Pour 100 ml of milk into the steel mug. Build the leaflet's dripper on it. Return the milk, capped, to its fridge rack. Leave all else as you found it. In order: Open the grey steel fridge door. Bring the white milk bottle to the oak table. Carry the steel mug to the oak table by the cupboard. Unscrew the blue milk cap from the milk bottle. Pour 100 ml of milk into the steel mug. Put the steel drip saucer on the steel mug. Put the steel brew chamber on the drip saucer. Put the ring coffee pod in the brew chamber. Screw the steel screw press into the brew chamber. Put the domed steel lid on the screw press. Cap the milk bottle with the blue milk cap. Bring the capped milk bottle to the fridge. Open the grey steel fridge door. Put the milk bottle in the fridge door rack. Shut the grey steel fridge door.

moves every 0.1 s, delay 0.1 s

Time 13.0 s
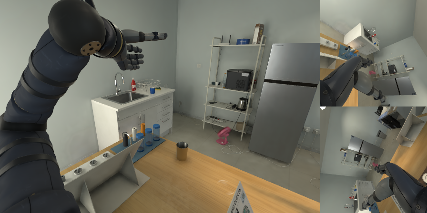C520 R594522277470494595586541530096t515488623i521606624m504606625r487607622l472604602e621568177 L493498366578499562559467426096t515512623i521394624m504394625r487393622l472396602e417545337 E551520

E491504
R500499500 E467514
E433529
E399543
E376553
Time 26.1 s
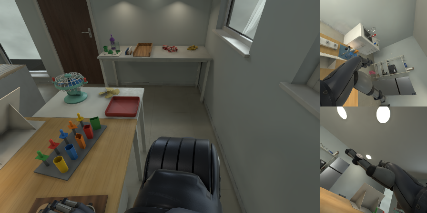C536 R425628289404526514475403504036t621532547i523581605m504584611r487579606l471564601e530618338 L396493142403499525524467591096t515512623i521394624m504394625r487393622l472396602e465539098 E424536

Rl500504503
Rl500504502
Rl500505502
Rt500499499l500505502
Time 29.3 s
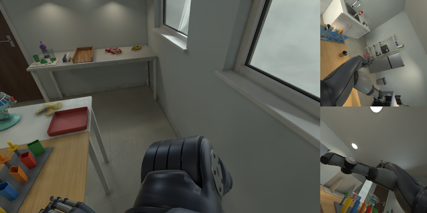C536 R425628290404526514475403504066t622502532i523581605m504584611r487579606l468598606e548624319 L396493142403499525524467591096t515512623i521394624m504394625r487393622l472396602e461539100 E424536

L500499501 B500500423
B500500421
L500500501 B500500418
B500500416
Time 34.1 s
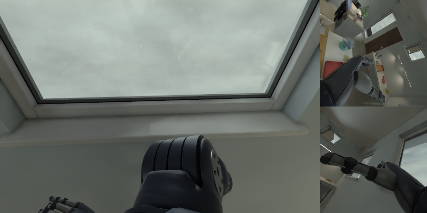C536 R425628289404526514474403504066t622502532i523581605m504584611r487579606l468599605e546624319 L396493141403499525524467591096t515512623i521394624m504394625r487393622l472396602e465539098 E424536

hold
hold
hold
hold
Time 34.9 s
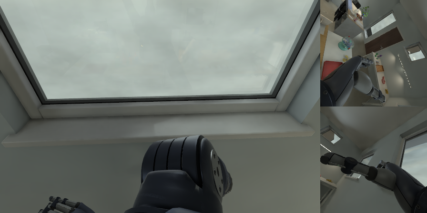C536 R425628289404526514475403504066t622502532i523581605m504584611r487579606l468599605e546624319 L396493141403499525524467591096t515512623i521394624m504394625r487393622l472396602e465539098 E424536

E502500
E515500
E539500
E569500
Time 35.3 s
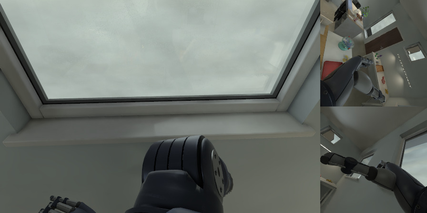C536 R426628292405526517475403505066t622502532i523581605m504584611r487579606l468599605e548624318 L393493145404499528526467591096t515512623i521394624m504394625r487393622l472396602e461539099 E426536

E600501
E626501
E647502
E660502
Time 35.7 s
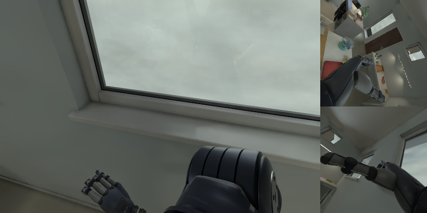C536 R459628317421526555479403515066t622502532i523581605m504584611r487579606l468599605e580624290 L367493197424499565562467571096t515512623i521394624m504394625r487393622l472396602e410539128 E450536

E665502
E661502
E650501
E631501
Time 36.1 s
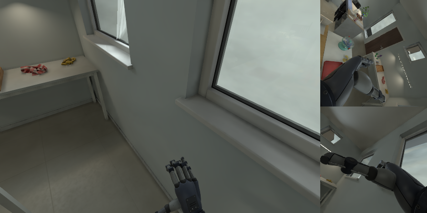C537 R524628324475526593494403525066t622502532i523581605m504584611r487579606l468599605e600624225 L377493290484499599593467515096t515512623i521394624m504394625r487393622l472396602e365539210 E490537

E605501
E573501
E541501
hold
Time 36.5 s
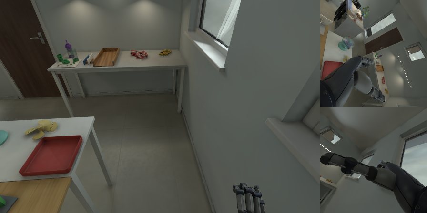C537 R562628305517526595505403525066t622502532i523581605m504584611r487579606l468599605e588624183 L415493337527499596591467474096t515512623i521394624m504394625r487393622l472396602e369539270 E516537

hold
hold
hold
hold
hold
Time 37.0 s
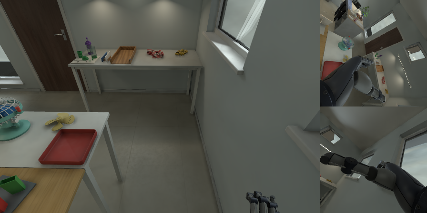C537 R564628302521526594506403525066t622502532i523581605m504584611r487579606l468599605e586623179 L419492341531499595590467470096t515512623i521394624m504394625r487393622l472396602e371539275 E518537

hold
L501502501499501500500
L503507504497502499500
L505514507495504498500
L508521510493505497500
L511528513490507496500
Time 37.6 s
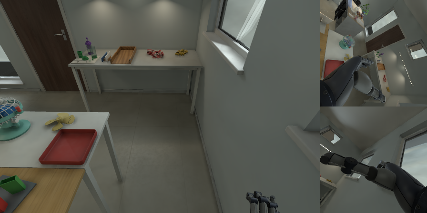C537 R564628302521526594506403525066t622502532i523581605m504584611r487579606l468599605e586623179 L421497343535503594588463468096t515512623i521394624m504394625r487393622l472396602e371541276 E518537

L514534514487509495500
L517540513485511493500
L520546512482512491500
L523551509480514490500
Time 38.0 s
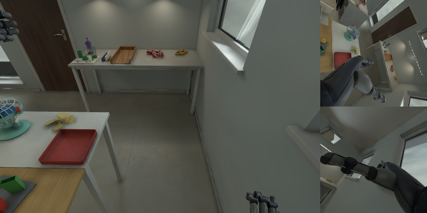C537 R564628302521526594506403525066t622502532i523581605m504584611r487579606l468599605e586623179 L428513348549517586579449465096t515512623i521394624m504394625r487393622l472396602e371547278 E518537

L527555505478515488500
L530557500476516485500
L533558493474516483500
L535557486472516481500
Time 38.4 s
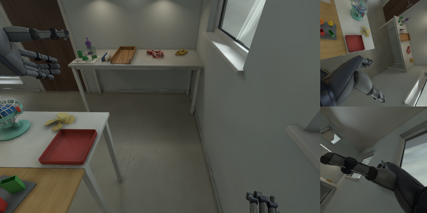C537 R564628302521526594506403525066t622502532i523581605m504584611r487579606l468599605e586623179 L441537349570530564559424471096t515512623i521394624m504394625r487393622l472396602e371557281 E518537

L537554479469516479500
L537548472467516477500e502530499
L536541466466514475500e502531495
L535532462464513472500e503533492
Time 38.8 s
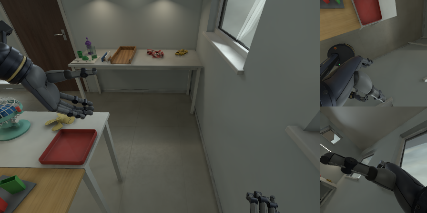C537 R564628302521526594506403525066t622502532i523581605m504584611r487579606l468599605e586624179 L457559337591525532526403502096t515512623i521394624m504394625r487393622l472396602e372571280 E518537

L532522461462512471500e505533492
L528511462460511470500e506534490
L522502465458509469500e507535486
L516494471457508468500e508535482
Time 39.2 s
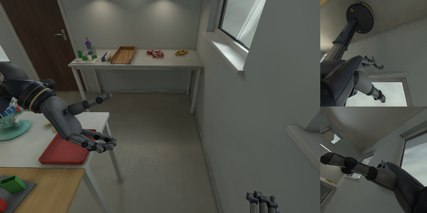C537 R564628302521526594506403525066t622502532i523581605m504584611r487579606l468599605e587623179 L471566320599494511489417554096t515512623i521394624m504394625r487393622l472396602e374585276 E518537

L509489479456506468500e509534479
L502486489454505468500e510533477
L494486499453504468500e511532474
L488489509452504468500e512529471
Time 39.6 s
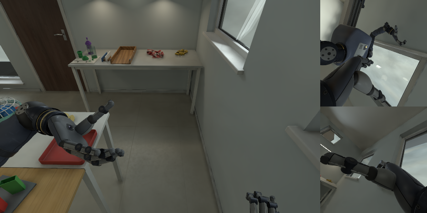C537 R564628302521526594506403525066t622502532i523581605m504584611r487579606l468599605e586624179 L474560314588457520469480593096t515512623i521394624m504394625r487393622l472396602e379599266 E518537

L483495517452503469500e514527469
L478503523453503470500e515525467
L475513527453503470500e515523465
L474524529454503470500e516520464
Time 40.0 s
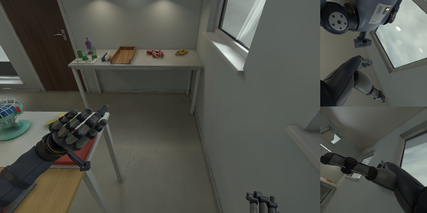C537 R564628302521526594506403525066t622502532i523581605m504584611r487579606l468599605e586624179 L465559323567448552482557580096t515512623i521394624m504394625r487393622l472396602e384610252 E518537

L475535528455502471500e517517464
L477544525456503471500e517513463
L479551520458503471500e517511464
L482556515461503472500e518508465
